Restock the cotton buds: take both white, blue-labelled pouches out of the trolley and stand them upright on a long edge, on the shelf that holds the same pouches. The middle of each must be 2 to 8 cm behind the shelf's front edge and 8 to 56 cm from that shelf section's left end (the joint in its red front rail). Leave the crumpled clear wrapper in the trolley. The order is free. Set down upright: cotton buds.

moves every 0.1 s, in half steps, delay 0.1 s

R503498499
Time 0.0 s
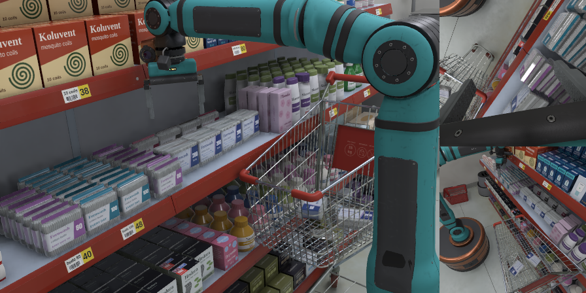C519 R468577539500600500401500487110

R511506505500498500500
R528518516500494500500
R550534531497490501500
R570550546497486501500
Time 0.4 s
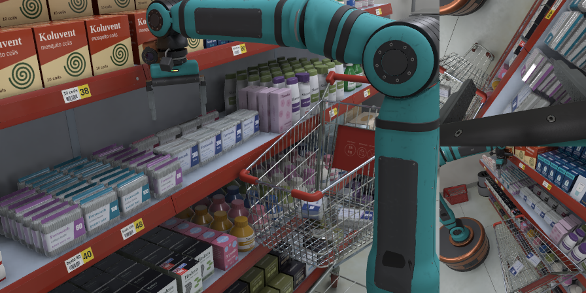C519 R471580541500600500401500484110

R586564559496482500500
R596572566496478498500
R604576569496478498500
R605578571496478498500
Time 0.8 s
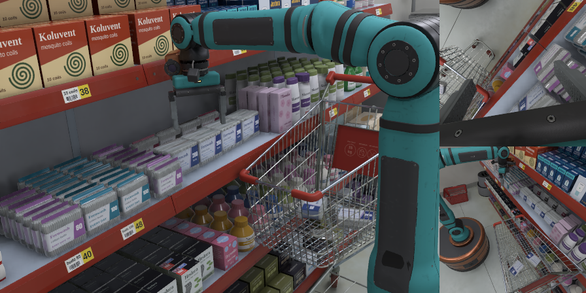C519 R485591551500600497403499474110

R605578571496478498500
R605580571496476498500
R607580570496476498500
R607580570496476498500
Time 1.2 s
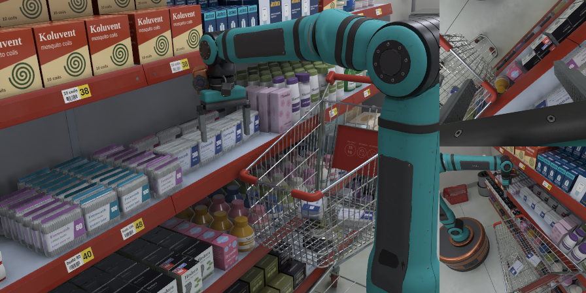C519 R501604562501600494407499462110

R607580570496478498500
R607582570497478497500
R605582570497478497500
R605582570498476499500
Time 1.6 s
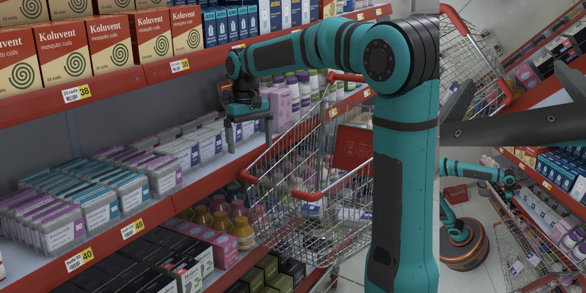C519 R517617574502600492413498451110

R605580570498476499500
R605582570496476498500
R605582570496476498500
R605584570496476498500
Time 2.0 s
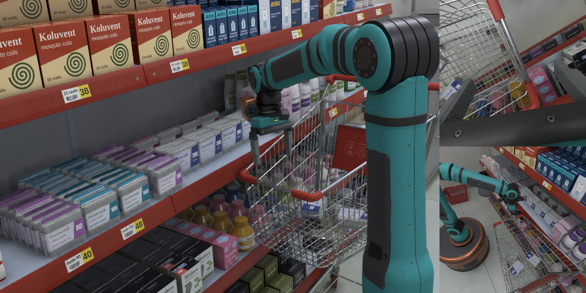C519 R533630585504599490420497440110

R604586567496476498500
R605588565496478498500
R603590564496478498500
R603590564496478498500
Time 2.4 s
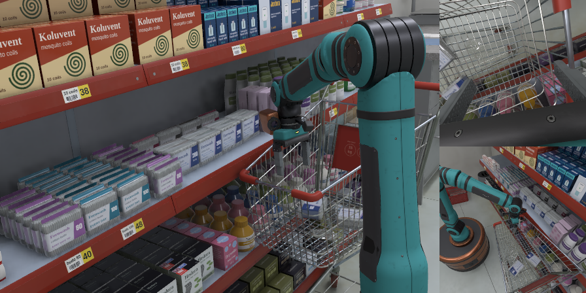C519 R550644595505599488428495431110

R601592564496476498500
R601592565496476498500
R601592564497476497500
R601592564497476497500
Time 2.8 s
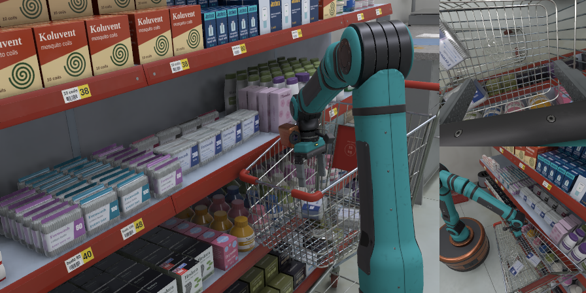C519 R566659605507599486437493423110

R600592563496476498500
R600594563496476498500
R600594563496476498500
R600594561496476498500
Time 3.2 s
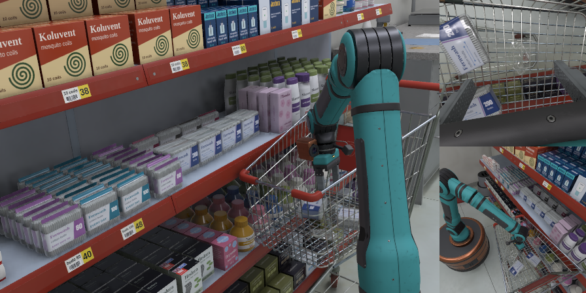C519 R581674615509598484448491415110

R597590559498476499500
R591588557498478499500
R579576550498480499500
R565562542498484499500
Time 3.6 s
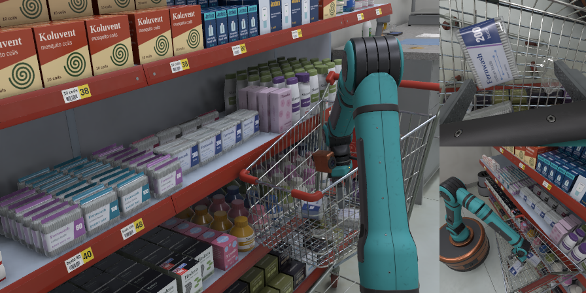C519 R596688624510598484458490410110

R545542527
R526522515501494498500
hold
hold
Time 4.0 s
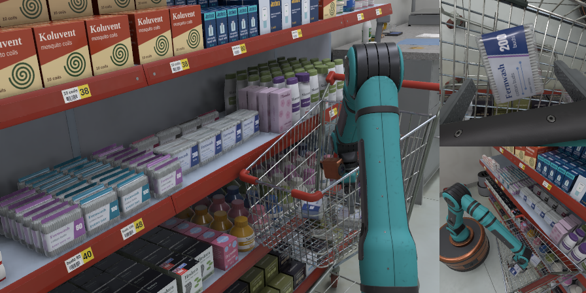C519 R602694628512598484463489408110

hold
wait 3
R497494497
hold
hold
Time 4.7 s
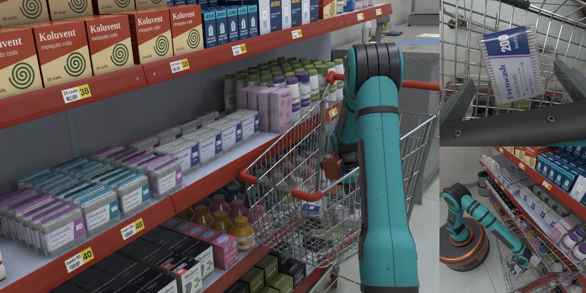C519 R602694628512598484463490408110

R498496499
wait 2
R499498497
R502506494
R504518491
R506534490
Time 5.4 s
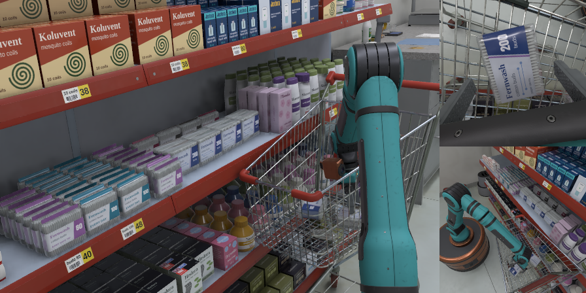C519 R602694628512598484463490408110

R506544492
R503542493
R502534494
R500520496
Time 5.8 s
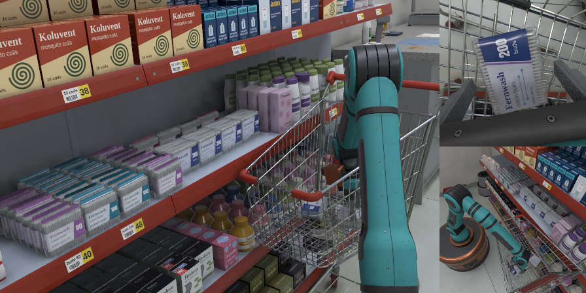C519 R603701627512598484463489408110

hold
hold
R498498499500500500460
R498496499498500499460
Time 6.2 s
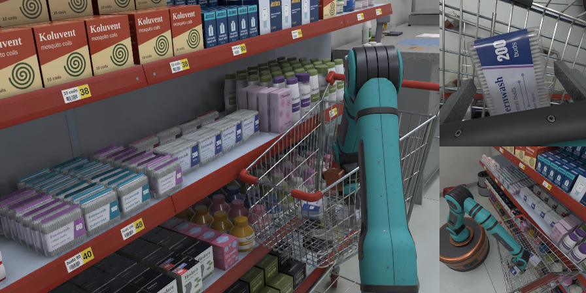C519 R603703626512598484463489408110

R498496499498502499466
hold
R501498498
R501498498500500500497
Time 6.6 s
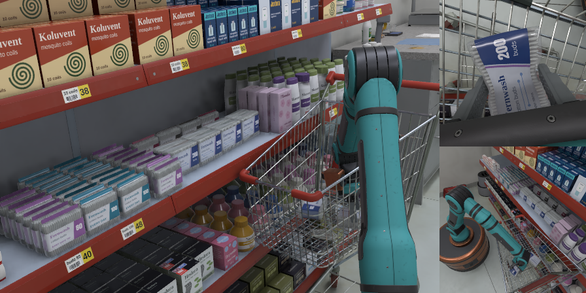C519 R603703626512598483462489408069

R501496498
R498484499
R497470501
R497450501
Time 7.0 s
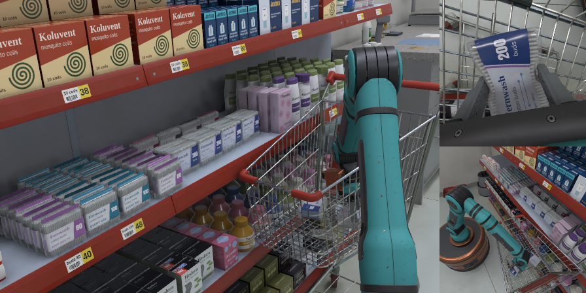C519 R603702626512598483462489408066

R497434501
R497430503
R495438502
R497456503
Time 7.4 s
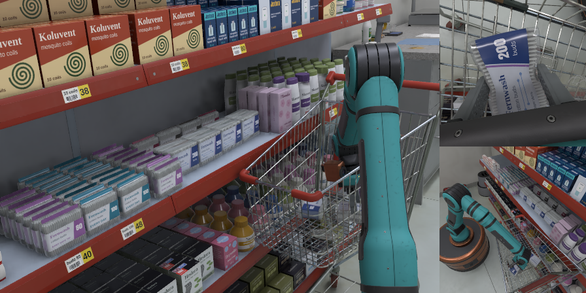C519 R603693627512598483462489408066

hold
hold
R499496497
hold
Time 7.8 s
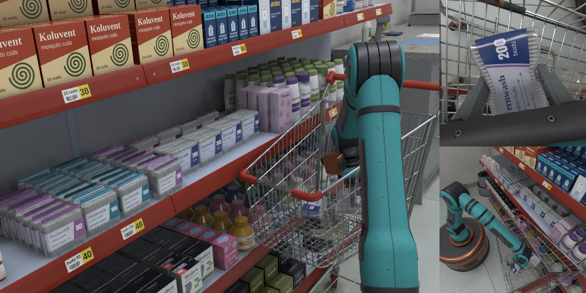C519 R602689627512598483462489408066

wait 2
R478480495512494498500
R457462493524488499500
R432440487536482497500
R419426486545478497500
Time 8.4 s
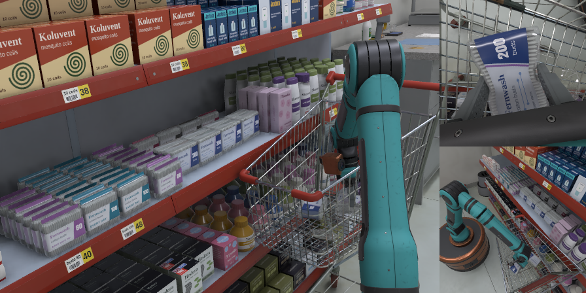C519 R599686627513599490465495406066

R411420485546476498500
R407418483548476498500
R405416483548476498500
R406416481548476500500
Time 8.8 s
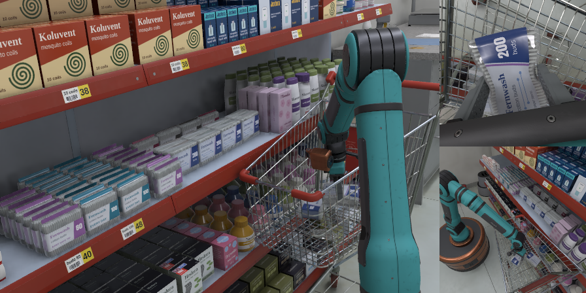C519 R585674624514598516477519404066

R406416481548474500500
R406414481546474499500
R406414481546474499500
R406414481547474502500
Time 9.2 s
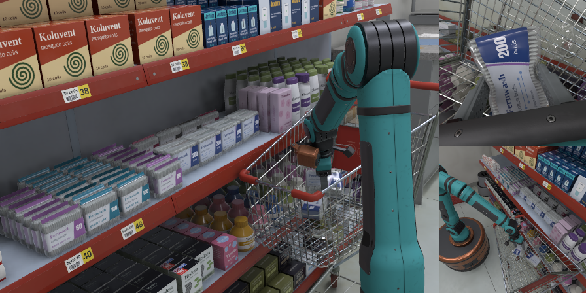C519 R571662622511590542490543410066

R407414479546472504500
R408414477546472504500
R409414475546470504500
R409414475543470505500
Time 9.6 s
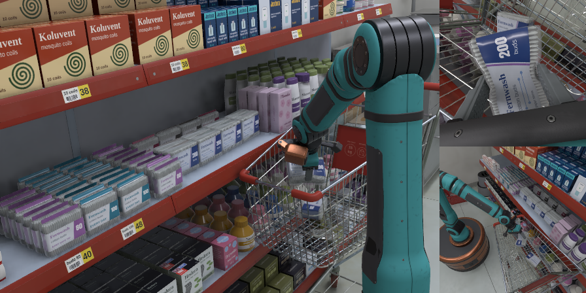C519 R556648619502577564502564423066

R417424476538470507500
R427434478532474507500
R436446482527476507500
R444456483524478505500
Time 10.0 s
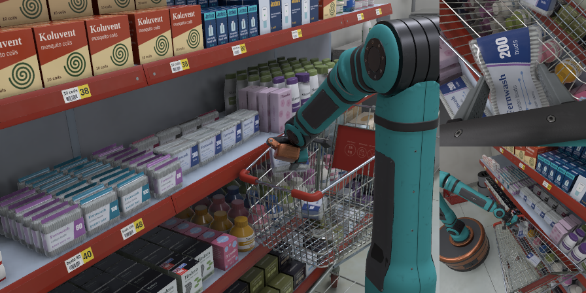C519 R543637615490562578511578439066

R454466485519482506500
R460470486516484504500
R464474487514486503500
R466476488514486503500
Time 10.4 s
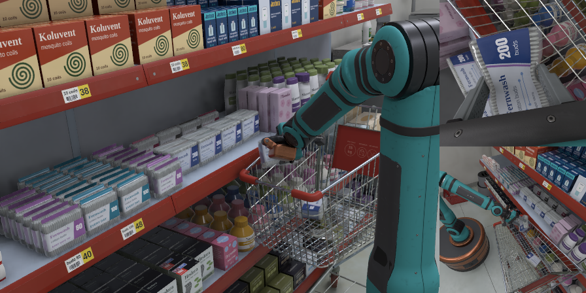C519 R536631613480554582514584448066

R460474488516484504500
R442466483520476508500
R421458476524468510500
R406454470528460511500
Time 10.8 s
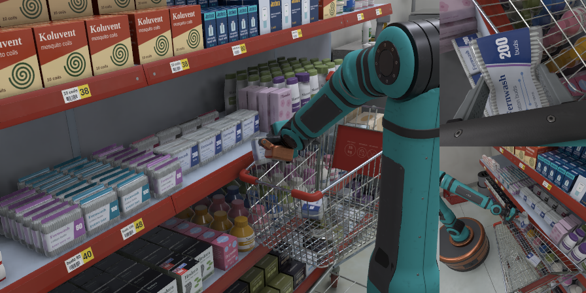C519 R529627611471546584517589457066

R399454467528456511500
R399458467525454513500
R403460468523456512500
R413466470520458510500
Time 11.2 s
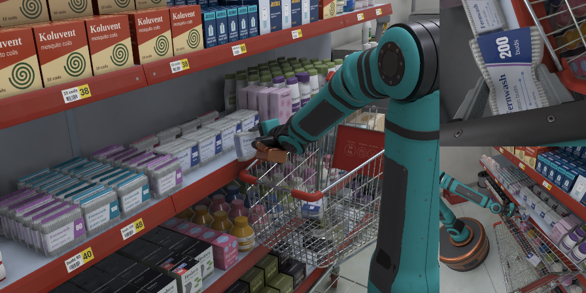C519 R514620607450531581519595475066

R428472475518466509500
R455482484510476506500
R478488491
hold
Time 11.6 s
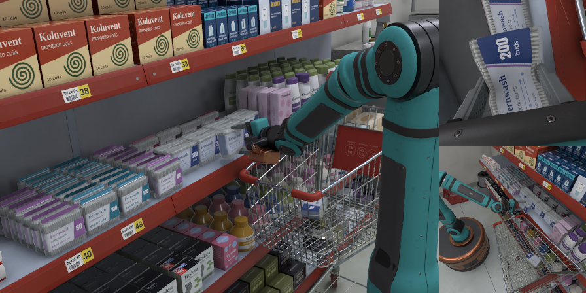C519 R503617603435522573518597486066

hold
R501498498502500501500
hold
R501498498
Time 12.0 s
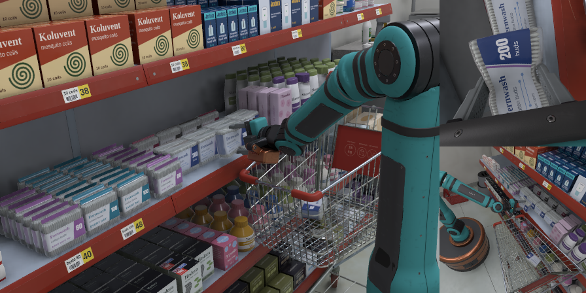C519 R502616603434522572518598487066

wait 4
R503496499
hold
hold
hold
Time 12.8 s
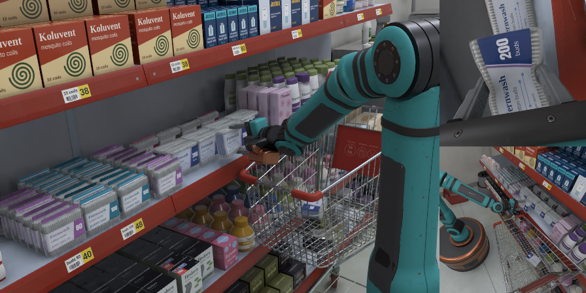C519 R503616603434522572518598487066

hold
R485508509
R473518519500502500500
R463532528
R463538528
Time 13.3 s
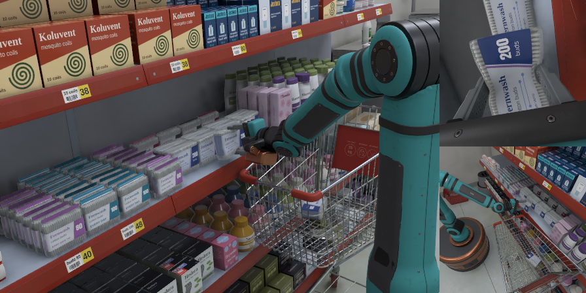C519 R499619606435522573518598487066

R470534520500502500500
R479528513
R491518505
R496512500
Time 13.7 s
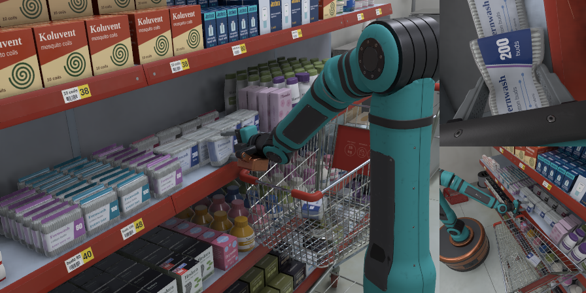C519 R495624609435522573518597486066

hold
hold
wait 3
R500490500
R499482502501502498522
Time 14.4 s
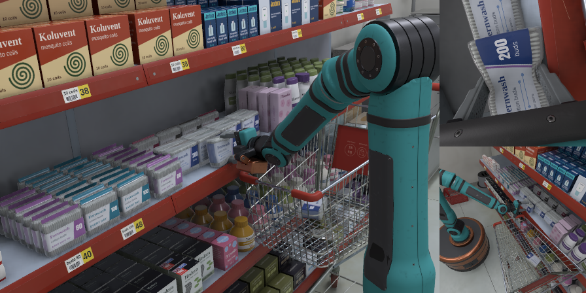C519 R495625609435522573518597486066

R499480502
hold
hold
R507496494
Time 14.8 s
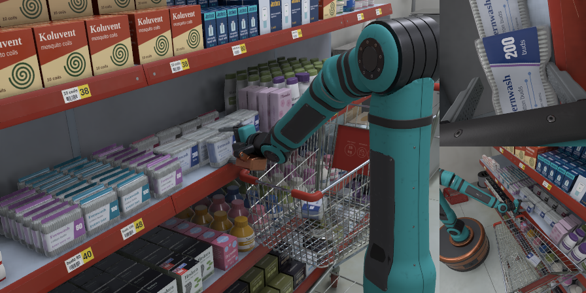C519 R495623609436522574518597486088

R538488470
R570480445
R584476433
R576476441
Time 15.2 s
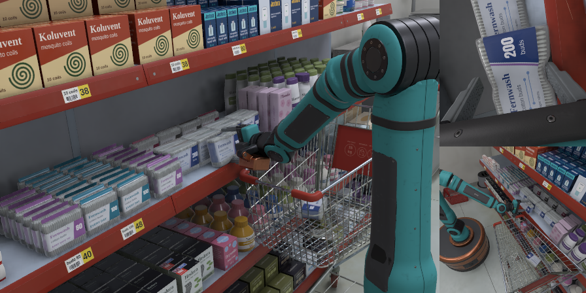C519 R501621605436522574518597487088

R548484463
R525492482
hold
hold
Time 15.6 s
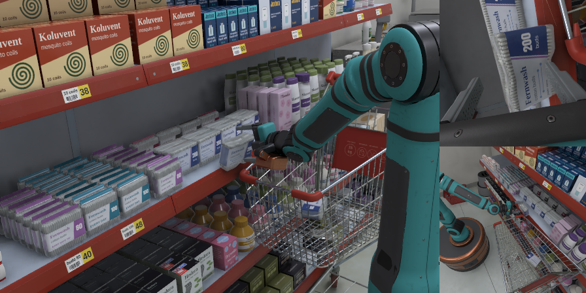C519 R509619599436522574518597486088

hold
hold
hold
hold
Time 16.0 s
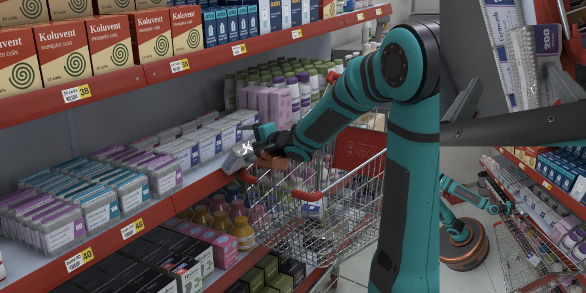C519 R509619599436522574518597486088

hold
R498500499496498498496
R497502503492498494492
R494504504489496491500
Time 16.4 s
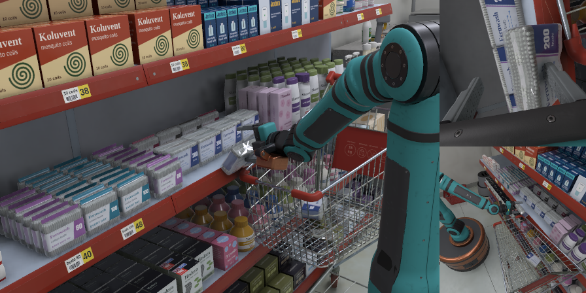C519 R509619599436523573519597486080

R493504506486496488497
R493506506484496487500
R493506506480496485496
R494506504479494483500
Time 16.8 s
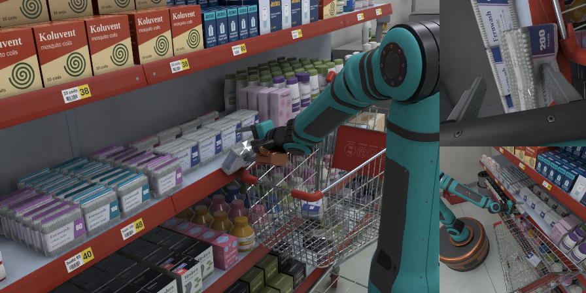C519 R507620600436533570525594479073

R496506505479494483496
R497506503479494483500
R497508503477494482497
R497508503477494482500
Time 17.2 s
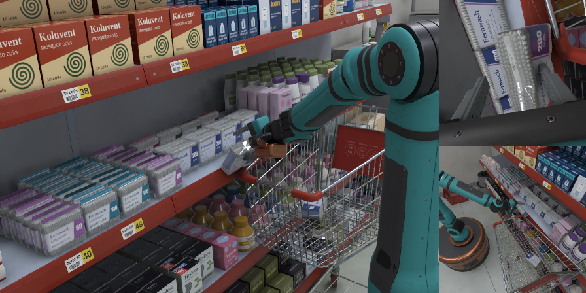C519 R506622601438546563534589469066

R497508503476494479496
R499506502478494480500
R500506500478496480496
R502508501477496482500
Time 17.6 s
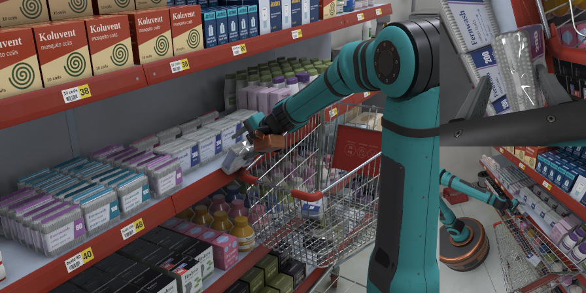C519 R506623601441560554545580460059

R500508500479496483496
R500508500480496485500
R499504497482496486497
R502504496484496487500
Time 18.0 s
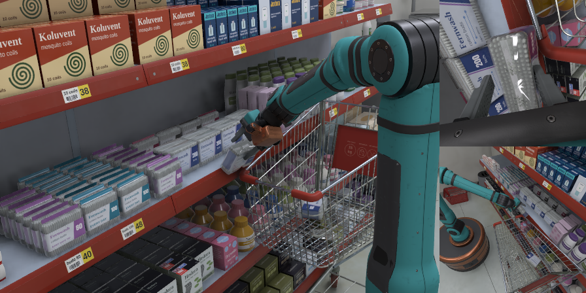C519 R506625601446571546552570452052

R501504498486496488500
hold
hold
hold
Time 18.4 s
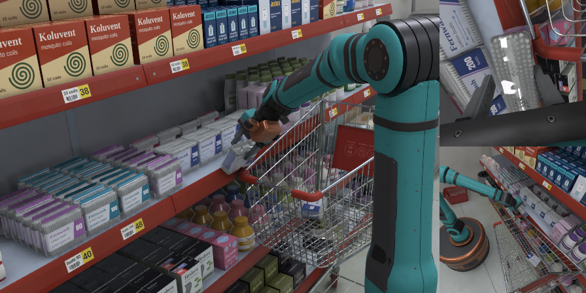C519 R506626601450577539557563448052

hold
R502498496500500500491
R504500495500500500481
hold
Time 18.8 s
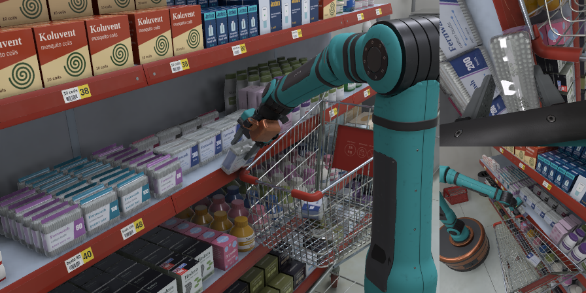C519 R506626601450578539558563448036

R504502495500500500490
R504502495
hold
R503500497
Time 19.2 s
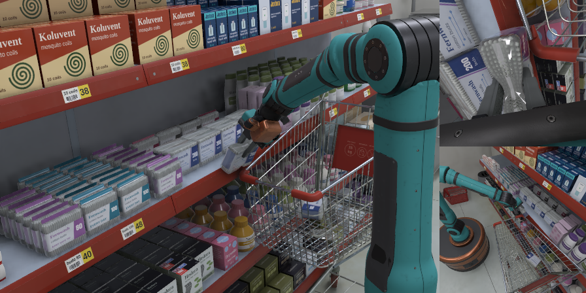C519 R507626601450578539558563448025

hold
hold
hold
R500490500498498499500
R498482504497498497500
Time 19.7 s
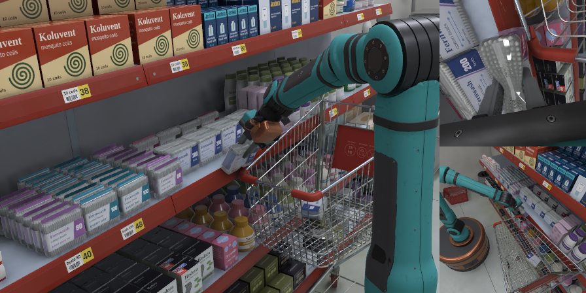C519 R507627600450578539558563448025

R495470511493496491500
R492464518491494485500
R489462537486492481500
R491464553483490478500
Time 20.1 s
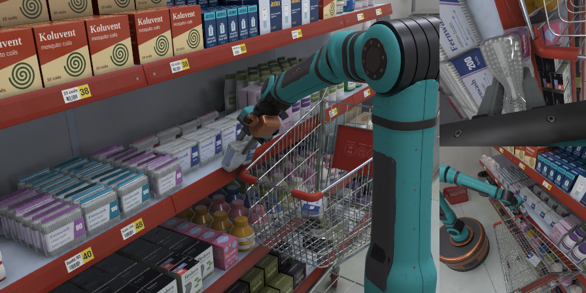C519 R506623602453581535562558447025

R493476569483490478500
R498486573484490481500
R503498566487492484500
R506504552490494487500
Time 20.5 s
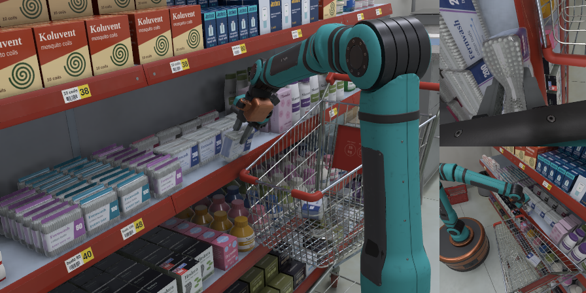C519 R505619613462589524571545446025

R507504531
R505502515
hold
hold
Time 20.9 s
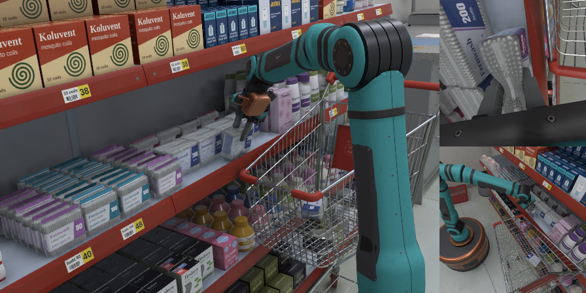C519 R506620618465591521574540446025

hold
R501504498
R500512500
R500514500
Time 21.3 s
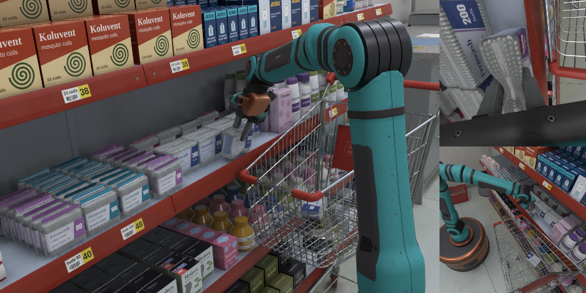C519 R506621618465591521574540446025

R500514500
hold
R501504498500500500511
R497498501
